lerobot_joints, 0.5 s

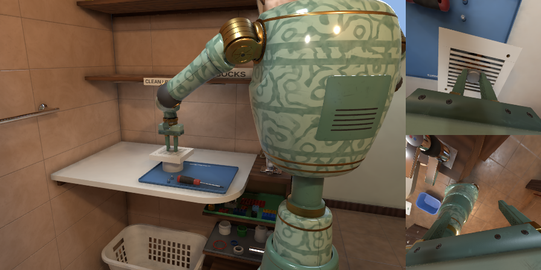R joints 54 49 -89 138 89 -110 113, 238 -169 201, 0 0 -100, 21 -98 0, 110. L joints 46 40 -51 58 86 -90 3, 501 401 105, 2 -2 -100, 54 84 0, 29. Torso joints 501. Base. Camera -780 511 514, 95 -19 -26, -20 -98 0
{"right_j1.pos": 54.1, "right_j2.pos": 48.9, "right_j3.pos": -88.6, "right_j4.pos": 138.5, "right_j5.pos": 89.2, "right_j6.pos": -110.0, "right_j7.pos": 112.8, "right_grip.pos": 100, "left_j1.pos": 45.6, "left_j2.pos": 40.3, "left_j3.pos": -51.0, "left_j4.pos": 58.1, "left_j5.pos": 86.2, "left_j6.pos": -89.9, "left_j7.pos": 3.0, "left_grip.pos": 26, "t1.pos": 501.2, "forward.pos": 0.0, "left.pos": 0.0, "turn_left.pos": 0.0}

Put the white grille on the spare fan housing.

{"right_j1.pos": 54.1, "right_j2.pos": 48.9, "right_j3.pos": -88.6, "right_j4.pos": 138.5, "right_j5.pos": 89.2, "right_j6.pos": -110.0, "right_j7.pos": 112.8, "right_grip.pos": 100, "left_j1.pos": 45.6, "left_j2.pos": 40.2, "left_j3.pos": -51.0, "left_j4.pos": 57.9, "left_j5.pos": 86.1, "left_j6.pos": -89.8, "left_j7.pos": 2.9, "left_grip.pos": 36, "t1.pos": 501.3, "forward.pos": -0.1, "left.pos": 0.0, "turn_left.pos": 0.0}
